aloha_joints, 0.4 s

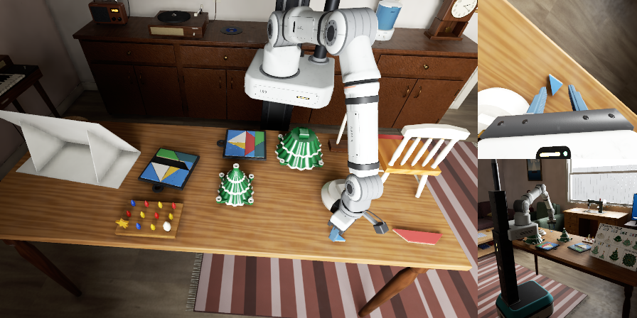R joints -28 67 79 0 34 -27, 610 295 40, 0 0 -100, 82 -57 0, 43. Torso joints 599. Base. Camera 1097 93 774, -69 -17 -71, -26 97 2
[-0.493, 1.168, 1.371, 0.001, 0.602, -0.478, 0.39, 0.599, 0.000, 0.000, 0.000]

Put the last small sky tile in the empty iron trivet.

[-0.494, 1.172, 1.369, 0.001, 0.599, -0.482, 0.39, 0.599, 0.000, 0.000, 0.000]
